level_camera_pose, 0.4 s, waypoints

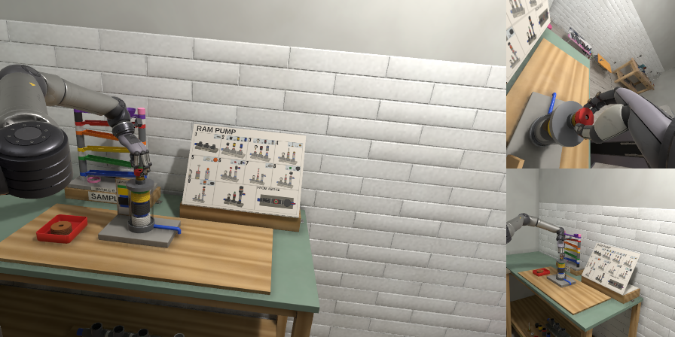R -314 382 945, 0 100 0, 81 0 -59, 26, tips 13 20 104, 20 59 105, 5 59 105, -8 34 52. Base. Camera 611, 3 34 94, 100 -9 0
R422595486500600500581500441026t500500500i500500500m500500500r500500500 B500500500

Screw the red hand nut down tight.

R422595487500600501489501401011t500513496i499493498m500492498r500500498
